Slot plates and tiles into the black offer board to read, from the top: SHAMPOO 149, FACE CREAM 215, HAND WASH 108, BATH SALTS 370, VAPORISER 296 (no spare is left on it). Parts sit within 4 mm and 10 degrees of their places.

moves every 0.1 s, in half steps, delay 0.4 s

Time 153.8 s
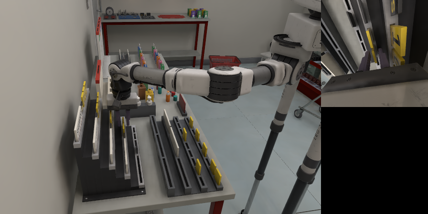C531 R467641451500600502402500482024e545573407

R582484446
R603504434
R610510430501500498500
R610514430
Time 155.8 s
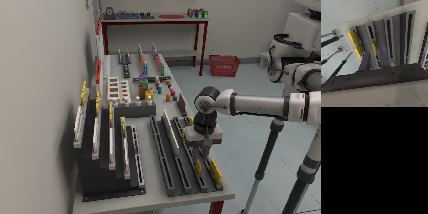C531 R537645405500600501402500482024e619570372

R498520499
R498538499
R498538499
R500524500
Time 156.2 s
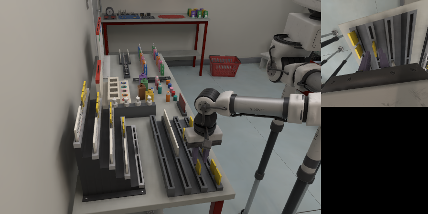C531 R537645405500600501402500482024e619570372

R500512500
hold
hold
R500500500500500500476
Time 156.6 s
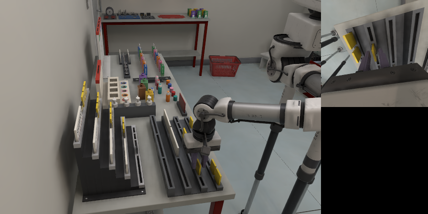C531 R536652405500600501402501482024e618573372

hold
hold
hold
hold
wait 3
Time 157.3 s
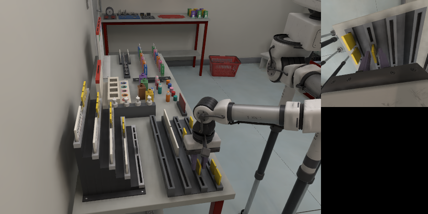C531 R536653405500600501402501482017e618574372

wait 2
R500478500
R497456503
R485440520
R465438544
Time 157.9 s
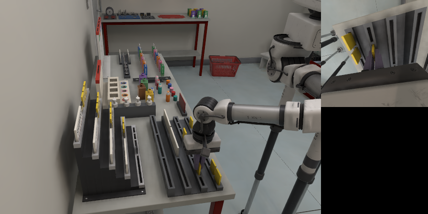C531 R536653405500600501402501482005e618574372

R443442568
R429452585
R422460595
R419468596
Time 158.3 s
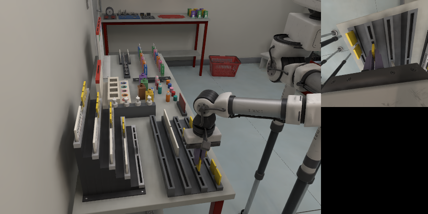C531 R534644408500600501402500482005e614568373

R415472595
R414476594
R410480593
R408482591
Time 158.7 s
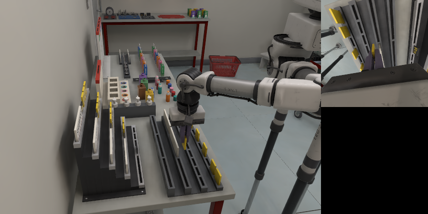C531 R520634425501600501402501482005e592564377

R404486585
R401488582
R392494569
R388500555
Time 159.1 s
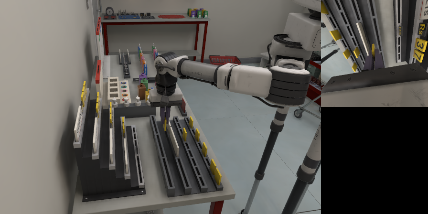C531 R502629445501600501402501483005e568562388

R395512526
R410524499
R437534486
R464540489
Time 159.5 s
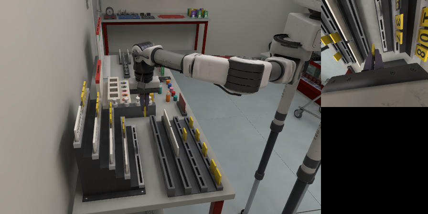C531 R482627461501600501402502483005e548564405

R485534493
R495524496499500502500
R499514497
R501510498
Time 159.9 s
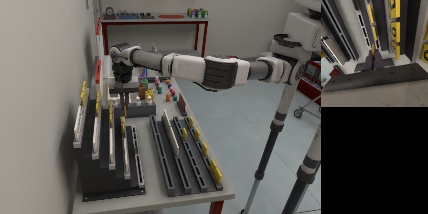C531 R466632462501600502402501482005e541569414

hold
hold
R501500498
hold
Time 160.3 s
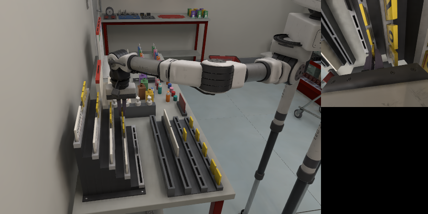C531 R464636462500600502402500482005e541571414

hold
hold
R500502500
R500506500
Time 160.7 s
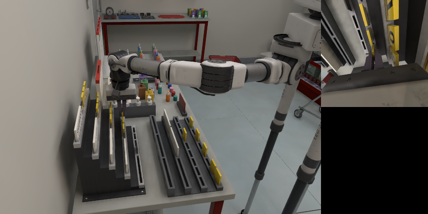C531 R465637462500600501402500482005e541571414

R502510501
R502514501
R500516500
R500518500
hold
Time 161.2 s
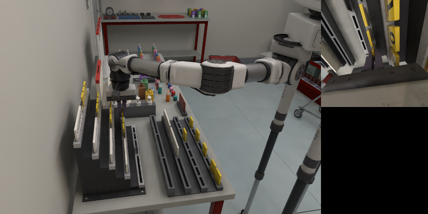C531 R465638462500600501402500482005e541572413

R500504500
hold
hold
R500502500500500500519
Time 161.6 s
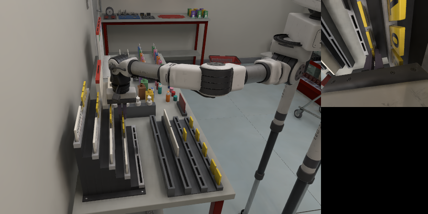C531 R465641461500600501402500482005e541573413

hold
hold
hold
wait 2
R499486502
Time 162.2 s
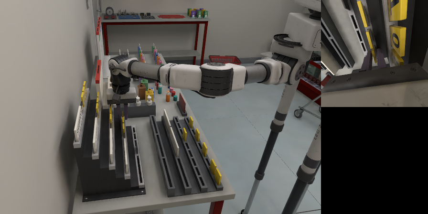C531 R465641461500600501402500482024e541573413

R499466502
R506446502
R518438502
R546450508
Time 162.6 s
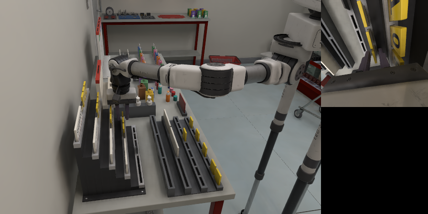C531 R465640462500600501402501482024e541573413

R580476519
R605498525
R614508525
R614516525
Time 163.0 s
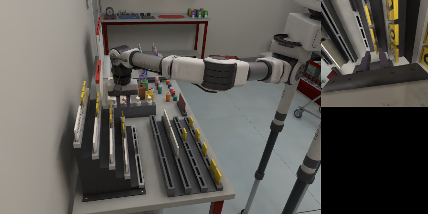C531 R469629463500600502402500482024e543567411

R614524525
R603532524e531508468
R584540518
R560544515
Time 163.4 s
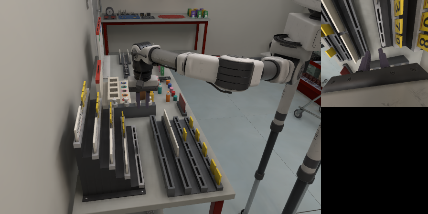C531 R491630467500600501402500482024e552563401

R535544509
R517536505
R506526502
R502514501
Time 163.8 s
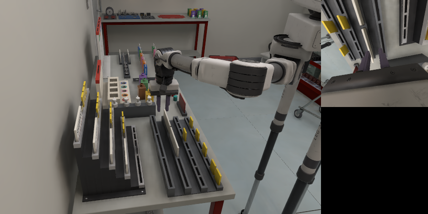C531 R508638471500600500402500482024e557565396

hold
hold
hold
R500520500
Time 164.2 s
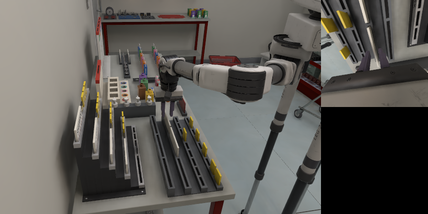C531 R510643471500600501402500482024e557568396

R500536500
R500538500
R500526500
R500512500
hold
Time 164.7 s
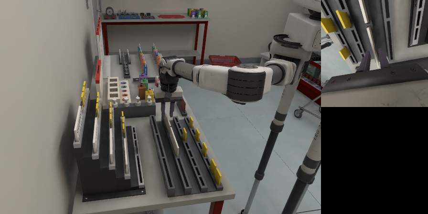C531 R511646471500600501402500482024e556570396

hold
R500500500500500500476
hold
hold
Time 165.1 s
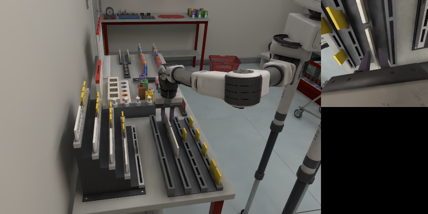C531 R510651471500600501402500482024e556571396

hold
hold
hold
hold
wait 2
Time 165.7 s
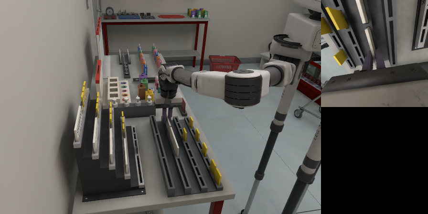C531 R510651471500600501402500482005e556571396

hold
R500478500
R494452498
R473432492
R452430481
R441442441500498500500
R443462400
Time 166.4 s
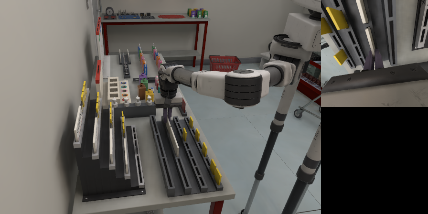C531 R510648471500600501402500482005e556569396

R455478370
R466488363
R473496361
R475502360
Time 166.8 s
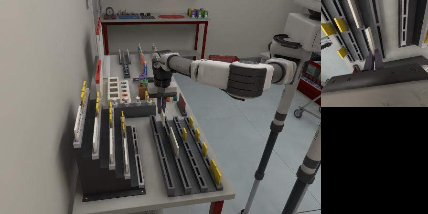C531 R501635464500600501402501482005e560564394

R475508360
R473516366
R472530390
R471540419
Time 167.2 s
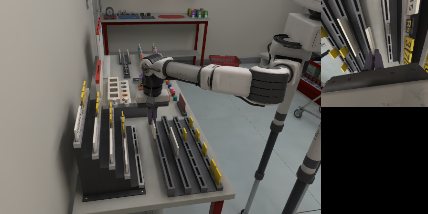C531 R494633436500600502402500482005e570566386

R476548457
R484548484
R494540500
R497528503
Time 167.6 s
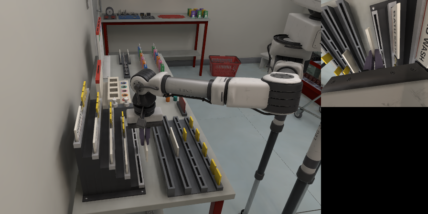C531 R488637411500600502402500482005e573570383

R499518502
R500512500
R500506500
hold
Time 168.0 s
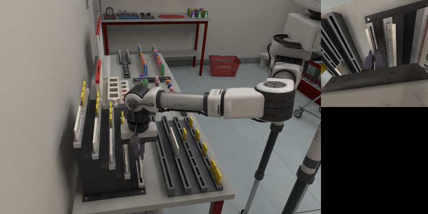C531 R485646407500600501402500481005e572575384

hold
R499506502500502500500
R499512502
R500514500
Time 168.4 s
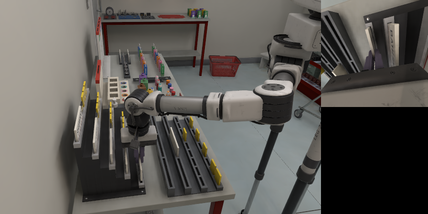C531 R485648407500600501402500481005e571576384

R501514498
R500516500
R500518500
hold
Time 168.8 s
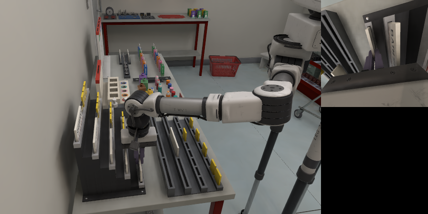C531 R485650408500600501402500482005e571577384

hold
hold
hold
R500502500500500500519
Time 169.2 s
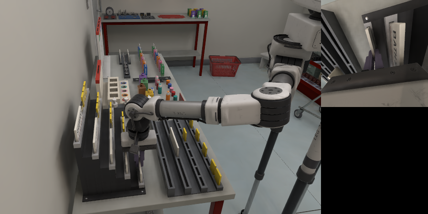C531 R485653407500600501402500482005e571578384

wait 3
R500502500
hold
R500496500
R500474500
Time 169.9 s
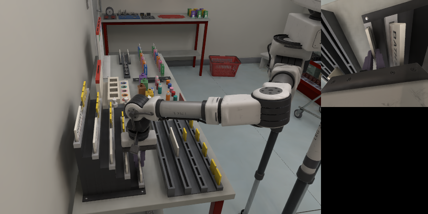C531 R485653407500600501402500482023e571578384

R501448503
R515436517
R532440539e521468492
R556460570e526474489
R575478595e529480488
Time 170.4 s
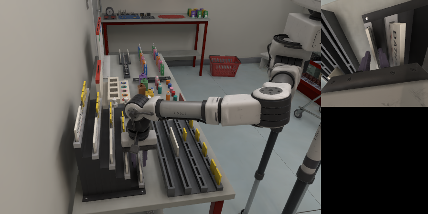C531 R485650407500600501402500482024e572576384

R586490607
R590494606
R593498603
R595502599
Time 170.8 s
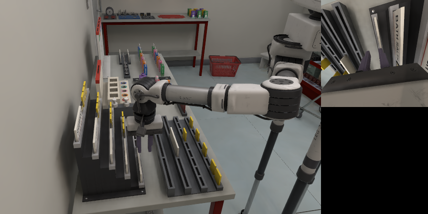C531 R494640418500600501402500482024e577570382

R589508585
R578514566
R561524540
R541530521
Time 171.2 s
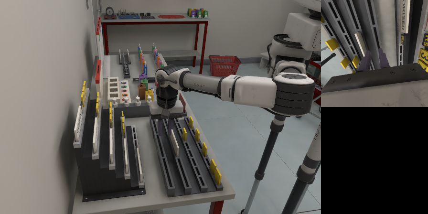C531 R512639438500600500402500482024e580566381

R521528507
R508518502
hold
R500504500
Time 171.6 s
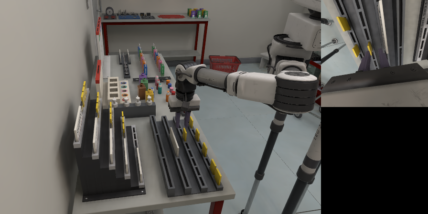C531 R527642450500600500402500482024e581566380

hold
hold
hold
hold
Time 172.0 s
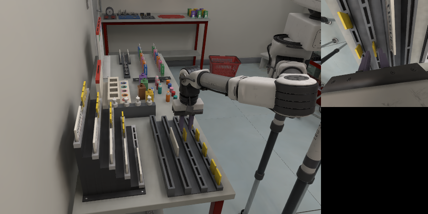C531 R528646450500600500402500482024e581568380

R498518499
R498534499
R500536500
R499526502
hold
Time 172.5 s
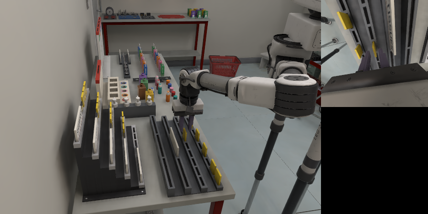C531 R528646450500600500402500482024e581568380

R500504500
hold
R500500500500500500476
hold
